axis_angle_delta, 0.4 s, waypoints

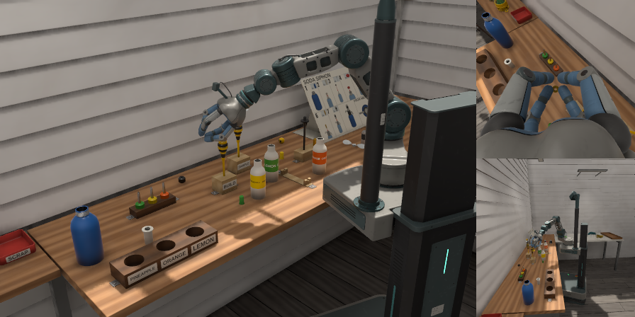R 379 509 262, 26 72 -64, 51 -67 -54, 19, tips 0 -17 156, 18 0 156, 0 21 157, -20 0 157. Base. Camera -1090 977 859, 85 -34 -41, -38 -92 -3

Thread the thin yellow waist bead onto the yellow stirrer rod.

position: 4.7 -5.6 4.9; rotation: -0.02 0.00 -1.00 9.4; gripper: 1.7; thumb: 0.0 0.0 0.0; index: 0.0 0.0 0.0; middle: 0.0 -0.2 -0.1; ring: 0.2 0.0 -0.1
base: 0.0 0.0 0.0
